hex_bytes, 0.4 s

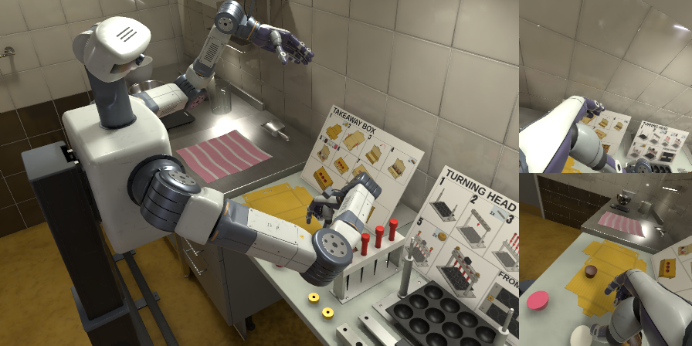R 118 881 1012, -34 93 -17, -44 0 90, 36, tips 15 11 124, 15 82 125, 6 43 74, -10 40 66, -21 39 60. L 82 420 1204, 55 55 -62, -67 -15 -73, 96, tips 15 12 123, 21 -106 124, 4 -106 125, -13 -107 122, -28 -104 102. Base. Camera 953, -3 55 83, 100 6 0

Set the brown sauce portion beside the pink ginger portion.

8A78A084D6768ECB319ED800800800800800800800800800800800800800800800800800800800800800000800800800800800800800800800800800800800800800800800800
